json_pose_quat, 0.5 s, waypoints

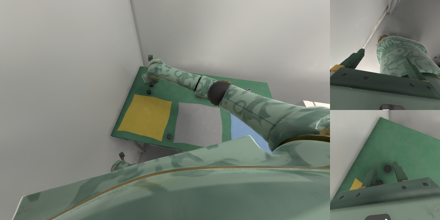R 641 -45 828, 55 15 -82, 27 -96 0, 46. L 178 183 560, 0 1 -100, 0 -100 -1, 110. Base. Camera 131 -16 1351, 46 -12 -88, -24 -97 0
{"right": {"position": [0.641, -0.045, 0.828], "rotation": [0.040, -0.946, -0.129, -0.295], "gripper": 0.046}, "left": {"position": [0.178, 0.183, 0.560], "rotation": [0.003, -1.000, 0.001, 0.001], "gripper": 0.110}, "base": [0.000, 0.000, 0.000]}

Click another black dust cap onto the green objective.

{"right": {"position": [0.642, -0.050, 0.788], "rotation": [0.035, -0.945, -0.130, -0.298]}, "left": {"position": [0.178, 0.183, 0.559]}}
